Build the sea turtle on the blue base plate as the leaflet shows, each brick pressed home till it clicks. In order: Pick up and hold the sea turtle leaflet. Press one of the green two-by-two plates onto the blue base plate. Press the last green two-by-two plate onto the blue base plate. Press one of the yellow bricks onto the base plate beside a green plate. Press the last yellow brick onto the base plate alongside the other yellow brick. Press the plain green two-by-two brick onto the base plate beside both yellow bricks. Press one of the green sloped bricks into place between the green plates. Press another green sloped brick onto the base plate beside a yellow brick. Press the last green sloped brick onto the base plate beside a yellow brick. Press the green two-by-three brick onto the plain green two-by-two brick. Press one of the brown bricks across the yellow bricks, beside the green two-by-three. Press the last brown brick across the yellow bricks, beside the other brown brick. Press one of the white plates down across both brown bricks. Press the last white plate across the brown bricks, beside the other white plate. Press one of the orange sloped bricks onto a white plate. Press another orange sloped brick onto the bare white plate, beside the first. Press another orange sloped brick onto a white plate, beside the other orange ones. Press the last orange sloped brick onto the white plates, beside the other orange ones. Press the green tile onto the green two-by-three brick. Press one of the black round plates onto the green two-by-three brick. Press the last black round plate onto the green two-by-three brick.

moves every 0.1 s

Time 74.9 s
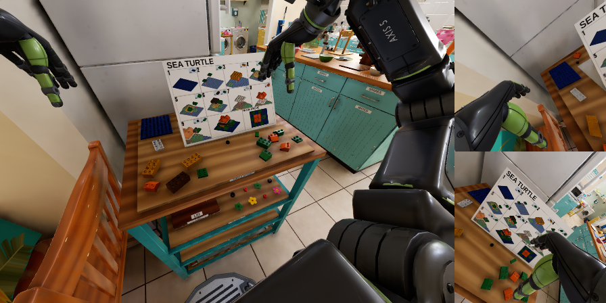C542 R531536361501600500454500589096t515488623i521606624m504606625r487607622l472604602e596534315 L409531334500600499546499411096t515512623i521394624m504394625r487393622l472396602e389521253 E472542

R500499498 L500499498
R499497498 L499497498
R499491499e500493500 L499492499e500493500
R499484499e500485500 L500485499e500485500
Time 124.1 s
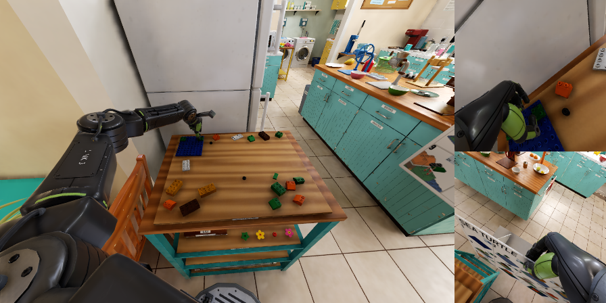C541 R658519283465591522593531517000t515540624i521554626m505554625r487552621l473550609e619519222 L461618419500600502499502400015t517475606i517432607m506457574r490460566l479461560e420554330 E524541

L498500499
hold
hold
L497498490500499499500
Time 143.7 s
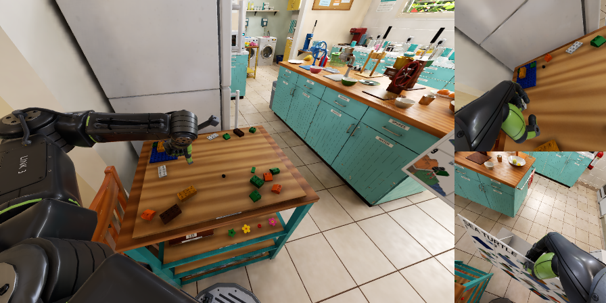C541 R658519284465591522593532517000t516540624i521553625m504553625r488550621l473551609e619518223 L458600353500600499561499421015t517474606i517432608m506456574r490460566l479461559e398546317 E524541

Ri498485493 B496498500
B485492500
B472485500
Rt503520492i501487495 B462480499
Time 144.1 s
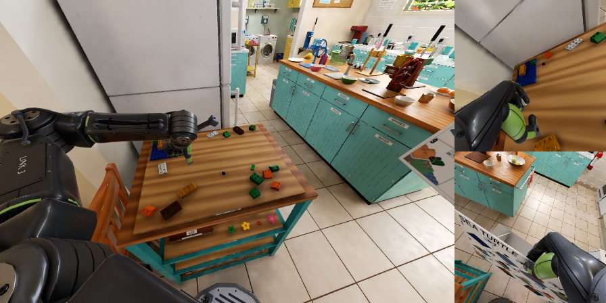C542 R658519283465591521593532517000t515540624i518553625m504553625r488551621l473551609e619518217 L458601352501600498561498421015t517474606i517432608m506456574r490460566l479461559e398546311 E524541

B460479499
B468483499
B482490500
Ri499485493
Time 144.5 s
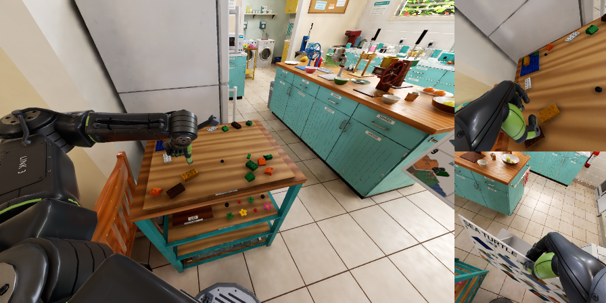C541 R658518283465591523593531517000t515540624i520553626m504553625r488550621l473551609e619518226 L458598355501600500561500421015t517474606i517432608m506456574r490460566l479461559e398546320 E524541

L498506510
hold
Ri502487494r500498499
hold
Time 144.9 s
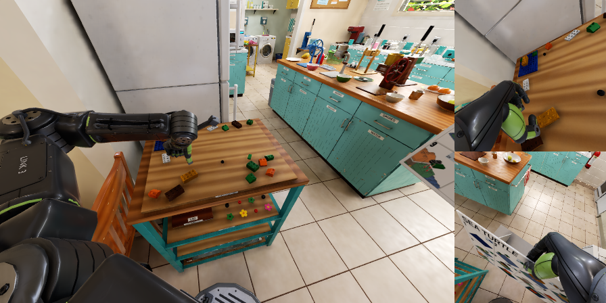C541 R658519284465591521593532517000t515540624i519553625m504554626r488551621l473551609e619518221 L458601353501600498561498421015t517474606i517432608m506456574r490460566l479461559e399546315 E524541

hold
Ri499486494
hold
hold
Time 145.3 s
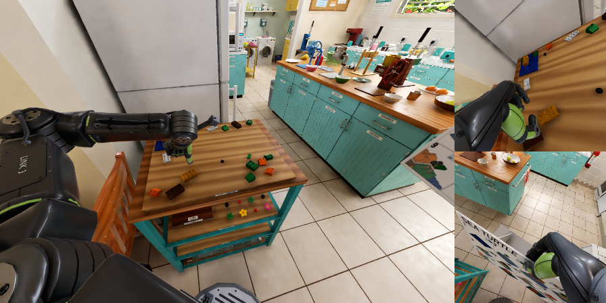C541 R658519284465591522593532517000t516540624i520554625m504553625r487550621l473551609e619518223 L458600354500600499561499421015t517474606i517432608m506456574r490460566l479461559e398546317 E524541

L498501500
L497509499501500500500
L496519499
L497526500501500500500
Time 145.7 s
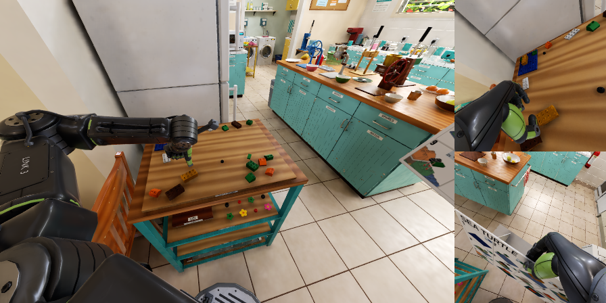C541 R658519283465591522593532517000t516540624i520554625m504554626r487551621l473551609e619518223 L458604354500600499561499421015t517474606i517432608m506456574r490460566l479461559e398547317 E524541

L498528501
L499523500
R499498499 L499515499
L499506499
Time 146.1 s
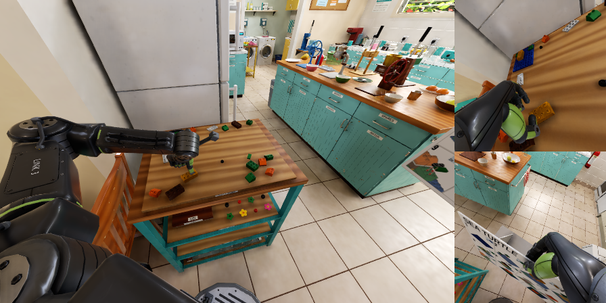C541 R658519283465591522593532517000t516540624i520554625m504554625r487550621l473551609e619518222 L457614354500600500561500421015t517474606i517432608m506456574r490460566l479461559e399551317 E524541

L499501499
hold
hold
L500508500
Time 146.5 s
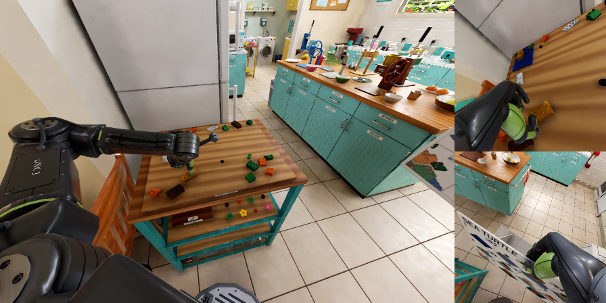C541 R658519283465591522593532517000t516540624i520554625m504554625r487550621l473551609e619518223 L457615354500600500561500421015t517474606i517432608m506456574r490460566l479461559e399551318 E524541

L500516500
L500518500
L499515500e505502503
Rt501519492m500498499r500498499 L499510499
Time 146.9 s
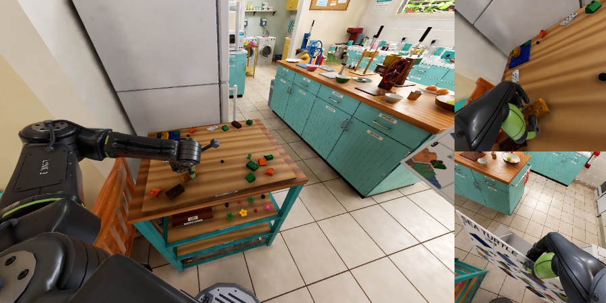C541 R658519283465591522593532517000t516540624i520554625m504554625r487551621l473551609e619518222 L458622354500600500561500421015t517474606i517432608m506456574r490460566l479461559e400553319 E524541

L499505499
L499502499
hold
hold
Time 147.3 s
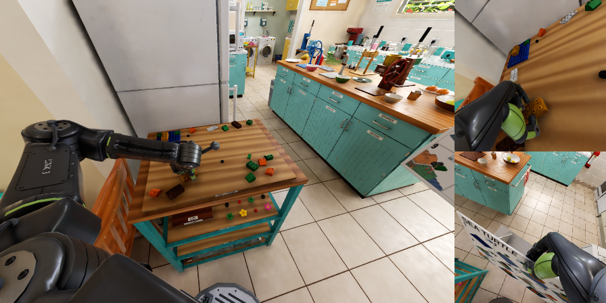C541 R658519283465591522593532517000t515540624i520554625m504553625r487551621l473551609e619518222 L458624354500600500561500421015t517474606i517432608m506456574r490460566l479461559e400554319 E524541

Lt500495500i500505500
L499500499
Li500505500
Li500505500
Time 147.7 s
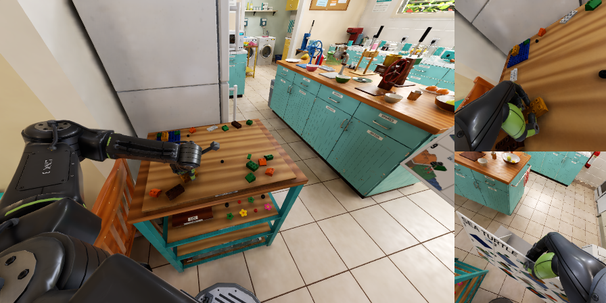C541 R658519283465591522593532517000t515540624i520554625m504553625r487551621l473551609e619518222 L458624354500600500561500421009t517470607i518436608m506456574r490460566l479461559e401554319 E524541

Lt500502499i500502499
Lt500499499i501504498m500500498r500499498l500500499
Lt501497498m500500497r500500497l501500497
L499500500t501496498i501505498m500500497r500500497
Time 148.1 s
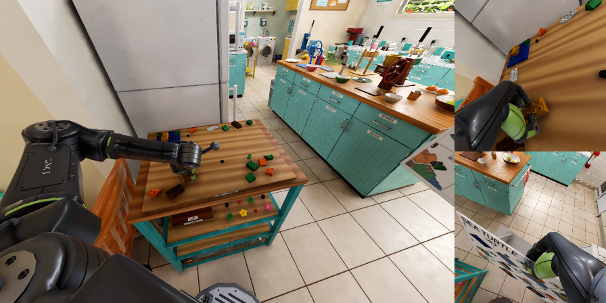C541 R658519283465591522593532517000t515540624i520554625m504553625r487551621l473551609e619518222 L458624354500600500561500421009t517471606i518438608m507456572r490460564l479460558e401554319 E524541

L499501500m500500497r500500497l501499497
Lt500498499i501503499m500500497r500500497
L499502500i501504499m500500497r500500497l500500498
Lt500498499m500500497r500499497l500500498
